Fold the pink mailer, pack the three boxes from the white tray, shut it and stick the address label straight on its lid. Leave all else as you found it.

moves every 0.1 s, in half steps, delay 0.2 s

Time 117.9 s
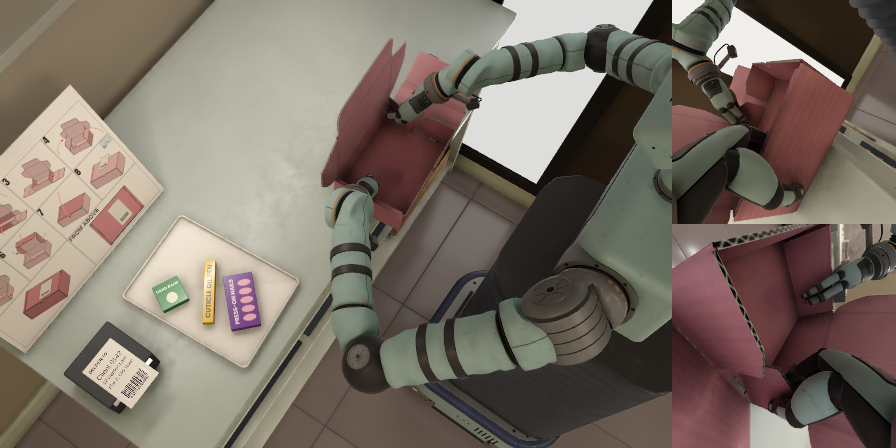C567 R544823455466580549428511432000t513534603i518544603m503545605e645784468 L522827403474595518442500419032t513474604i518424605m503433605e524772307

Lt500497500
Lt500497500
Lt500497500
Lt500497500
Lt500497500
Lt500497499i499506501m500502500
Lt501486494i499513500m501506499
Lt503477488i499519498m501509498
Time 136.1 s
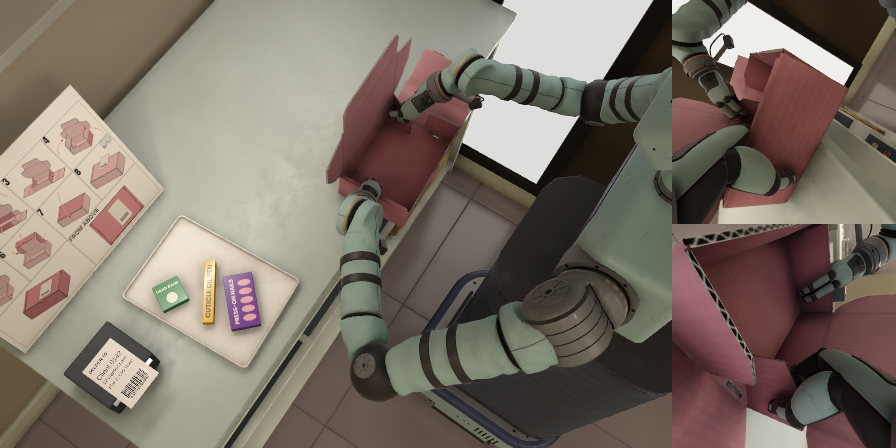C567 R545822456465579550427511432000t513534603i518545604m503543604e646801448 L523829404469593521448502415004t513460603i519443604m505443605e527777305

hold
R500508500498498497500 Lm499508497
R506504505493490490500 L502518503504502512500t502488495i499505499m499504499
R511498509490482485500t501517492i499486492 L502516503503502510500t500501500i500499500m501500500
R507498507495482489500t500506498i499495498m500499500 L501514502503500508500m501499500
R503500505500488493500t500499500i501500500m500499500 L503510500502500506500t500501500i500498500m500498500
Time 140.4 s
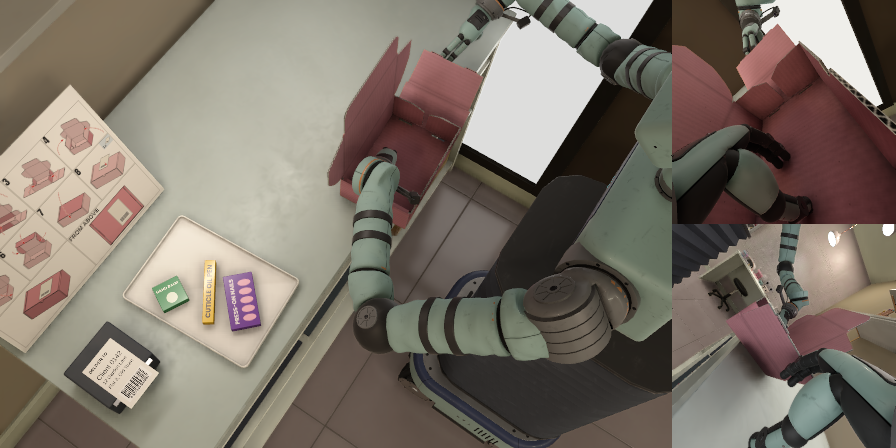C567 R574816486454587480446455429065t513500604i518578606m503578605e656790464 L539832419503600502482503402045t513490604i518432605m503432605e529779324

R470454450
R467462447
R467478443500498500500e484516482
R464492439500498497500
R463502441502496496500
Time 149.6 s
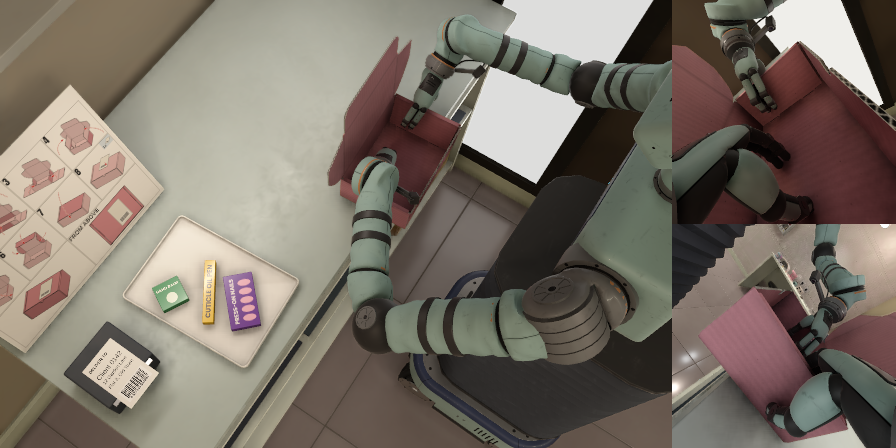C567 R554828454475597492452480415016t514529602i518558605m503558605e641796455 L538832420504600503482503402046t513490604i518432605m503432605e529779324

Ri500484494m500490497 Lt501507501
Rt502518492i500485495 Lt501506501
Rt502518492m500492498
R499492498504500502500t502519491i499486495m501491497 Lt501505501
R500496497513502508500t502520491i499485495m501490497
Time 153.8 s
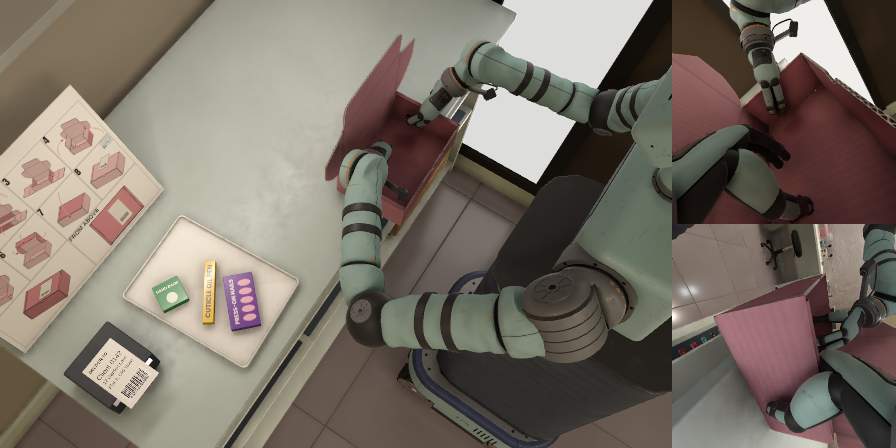C567 R553828454458586529442499419004t513531603i521546604m504548605e649804441 L534827420504600503472504404046t513490605i518432605m503432605e523776323

B521552501
B522555502
B522554502
B520550501
Rt505525488 B517543501
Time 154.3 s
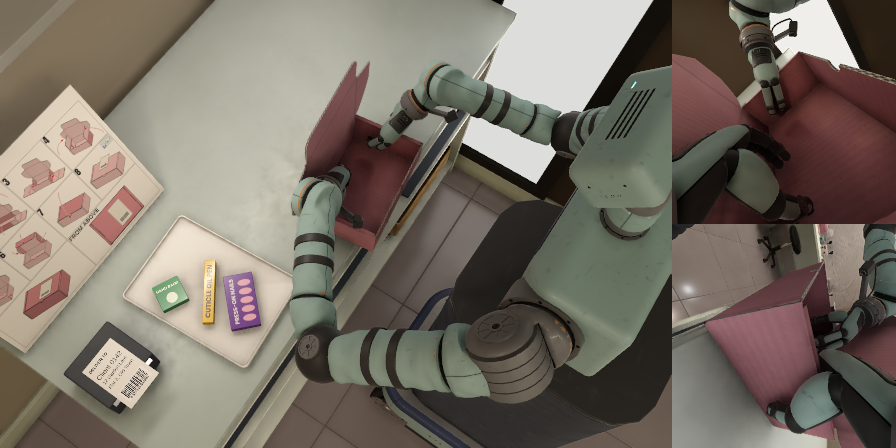C567 R527829437458586529442500418004t512531603i521546604m504549605e623804425 L508828403505600504473505404046t513490605i518432605m503432605e498776306

B513532501
B508520501
hold
hold
hold
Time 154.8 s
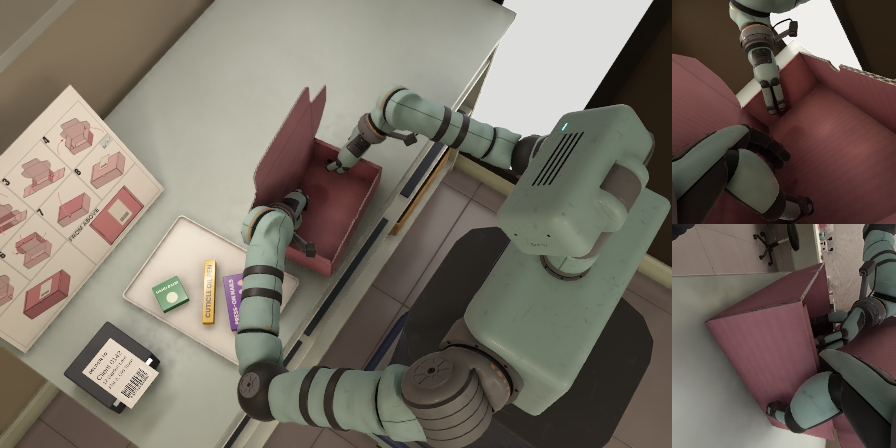C567 R510829426458586529443500418004t513531603i521546604m504549605e610804416 L492828392505600504473506404046t513490605i518432605m503432605e484776297

hold
hold
hold
hold
Rt505525487i496486493
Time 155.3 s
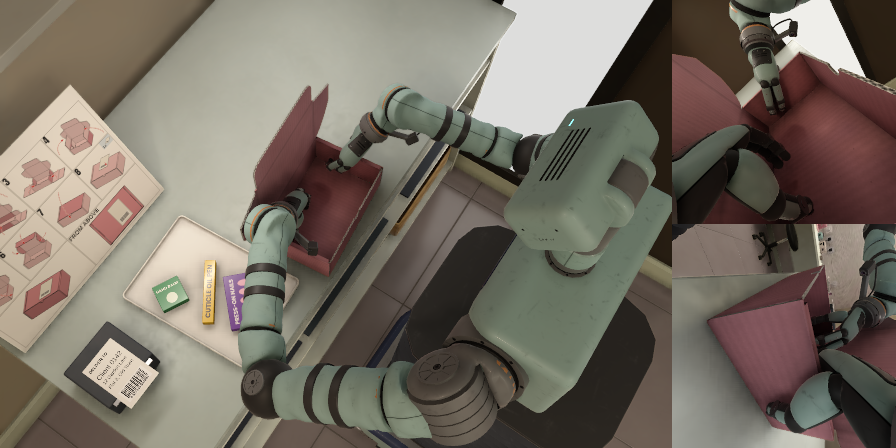C567 R512829427458586529443499418004t513531603i521546604m504549605e610804416 L493827393504600504473505404046t513490605i518432605m503432605e485776297

L503496500
hold
R502498499500502500500 L505490497t500502500i500498500m500497500
R503500498500506500500 L512468489500496500500
R503500498500510500500t505525487 L517444479500494500500m500498500
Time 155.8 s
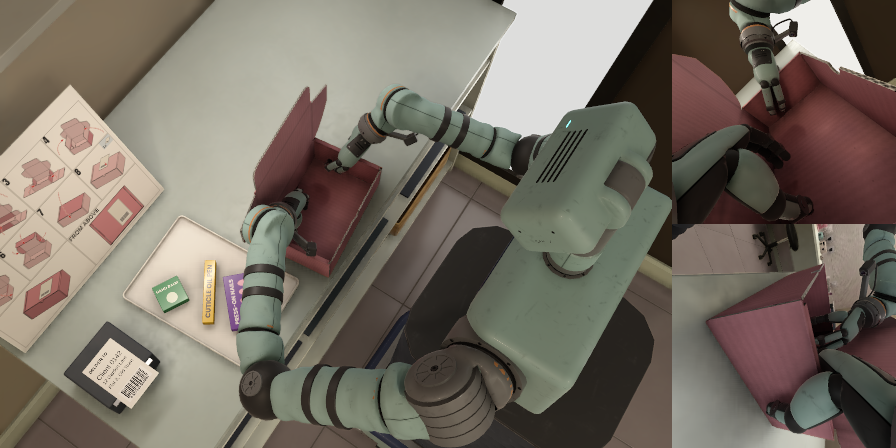C567 R512828427458586529442499418004t513531603i521546604m504549605e610804416 L493827393505600504473505404046t513490605i518432605m503432605e484776297

R503498498501514502500t506524488 L513422466
R502498499501514502500t504516493i496490495m500494497 L500416454500496500500t500504500i500496500m500496500
R499498498500510500500t501504499i499498499m500498499 L478432440499490498500t500510500i500490500m500491500
R499498498500506500500t500499500i501501500m500501500 L460454428497480500500t500512500i500488500m500489500
R499498498t500499500i501501500m500501500 L445470421496458501500
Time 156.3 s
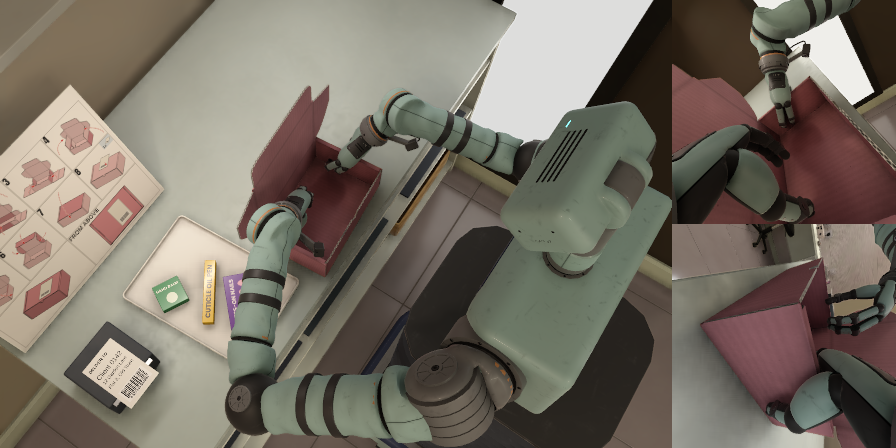C567 R512828427461586533434499424005t513530603i521545604m504549605e610806413 L494810384504600505478505403054t513493605i518428606m503427605e479766285

Rt500499500i501502500m500502500 L440480420494436502500
Rt500498500i501502500m500502500 L441486422494424502500
R503490500t500493500i501508501m500507500 L445488431495420503500e512492448
R506466498t500490501i500511501m500508500 L456494448495424503500
R509444496500500497500t500492501i498509501 L468498461497430502500
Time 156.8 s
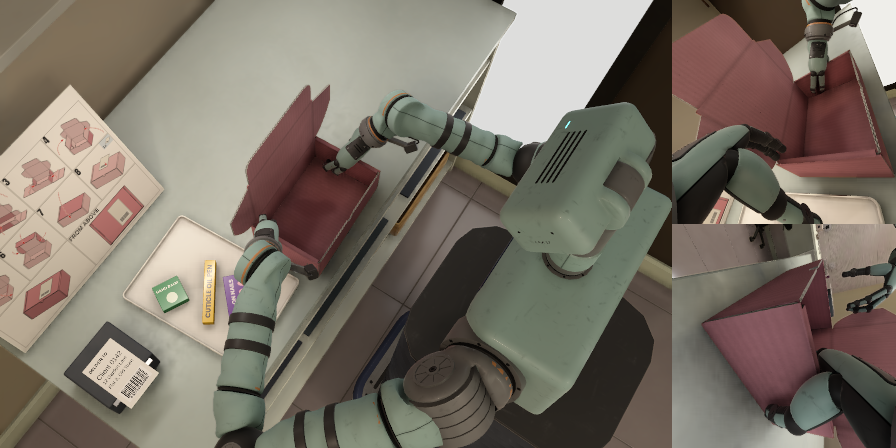C567 R512828427461586533433499426011t513527603i522549604m504552605e610806413 L479804363501600502530501405074t513504605i518417605m503418605e480759265

R508438497496496491500t500497501i496505501 L476502473498432501500
R502442499485490479500 L481508479500432500500
R497450502471482462500i497501500 L485514481500430500500
R495450506461480451500t500497500i499503500m500503500e422426581 L486516483498428501500
R498446511461488461500t500492500i499509500m500508500 L488518486497430500500
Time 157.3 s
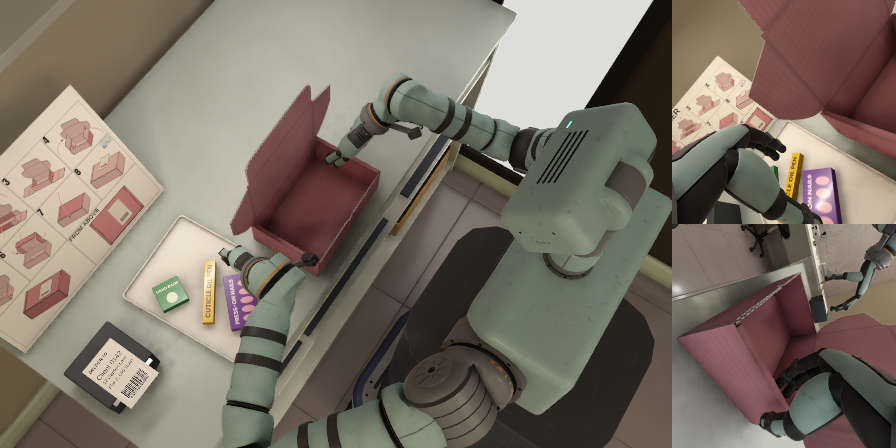C567 R513815426471592525437501422028t513519605i519559606m504560605e602797426 L470805354500600501583500444074t513504605i518417605m503418605e481763266

R504442512461500476500t500487500i500513500m500513500 L492520489497432500500
R511436516456512489500t500487500i500513500m500513500 L495518489498438501500
R518434522450520498500 L499514491498448501500
R522432528445528504500 L498510494498458501500
R524432534439534511500e536512499 L497508495498470501500
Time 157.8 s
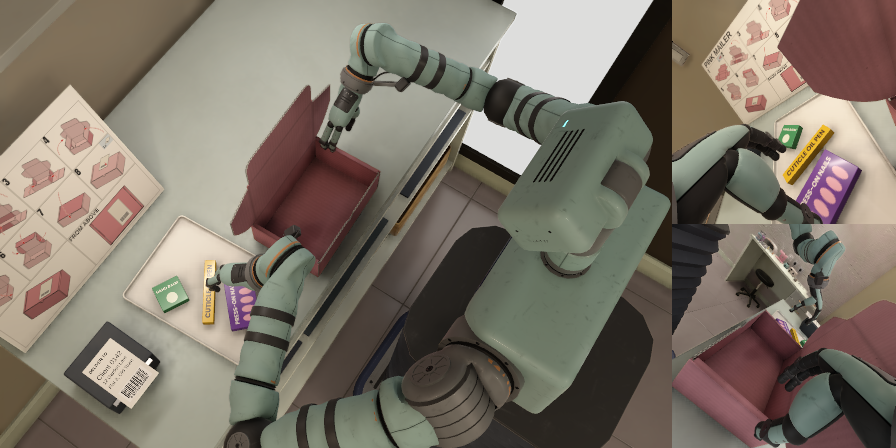C567 R514800428494599485438485423055t513506605i518574606m504573605e596785439 L467810350500600501600500503074t513504605i518417605m503418605e482771277

R525434536437540517500e543528485 L500504497500486500500
R528436534438542519500e548538474 L502498499500496500500
R530440533438542519500
R528444529442542521500
R526452526449538518500 L502498499
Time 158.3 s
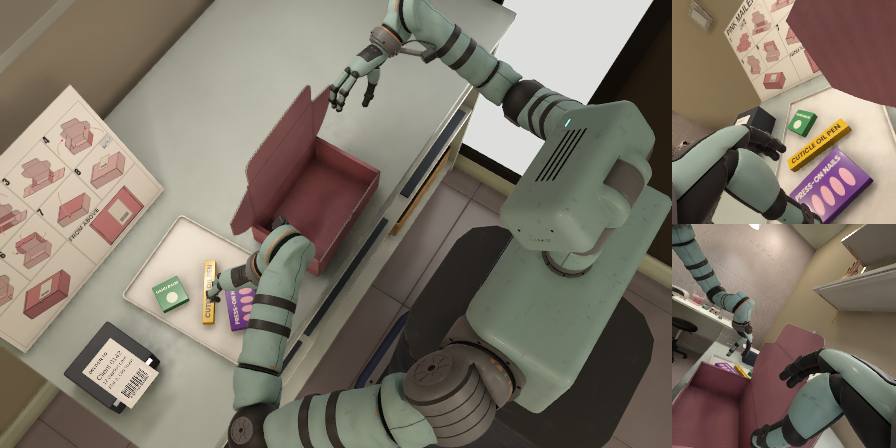C567 R520781436469574440424443469060t513503605i518576606m504576605e608792435 L466812350500600500598500521074t513504605i518417605m503418605e482772280

R523458523457534515500
R517466517465526512500
R512476511477518509500
R506488505489510505500
hold
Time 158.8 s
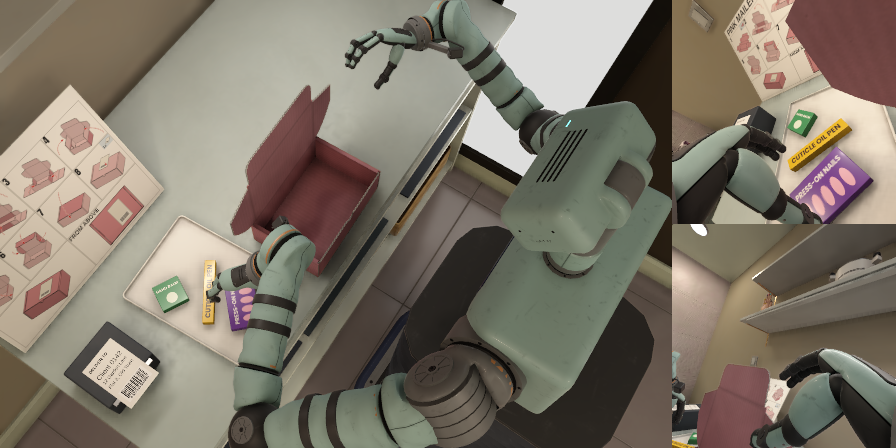C567 R524769442442542430430430515060t513503605i518576606m504576605e614799427 L466812350500600500598500521074t513504605i518417605m503418605e482772280

hold
hold
hold
R503498498
R504498495
hold
